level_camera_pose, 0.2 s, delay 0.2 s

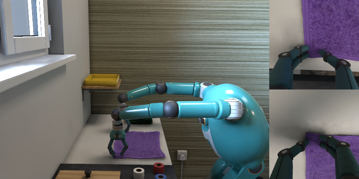R -79 679 1767, 0 100 0, 100 0 1, 28, tips 0 -23 146, 12 22 147, -12 22 147. L -89 677 1398, 0 100 1, 100 0 -1, 27, tips 0 23 145, 12 -22 147, -12 -22 146. Base. Camera 702, 0 21 98, 100 -1 0
R480670692500600500600500501028t500500500i500500500m500500500 L478669599500600501600500499027t500500500i500500500m500500500 B500500500

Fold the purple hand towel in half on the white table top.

R481672691500600500600500501027m500501500 L478672599500600501600500499027i500499500m500499500
